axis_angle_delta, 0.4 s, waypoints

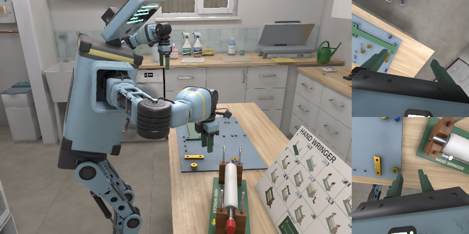R 354 -392 150, 6 3 -100, 5 -100 -2, 39. L 388 304 335, 0 1 -100, 0 100 1, 110. Base. Camera -74 -1290 689, 29 88 -38, 95 -32 -1

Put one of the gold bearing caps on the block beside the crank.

right position: 3.4 13.9 -6.6; rotation: -0.04 0.15 -0.99 22.6
left position: 0.0 0.0 0.0
base: 0.0 0.0 0.0
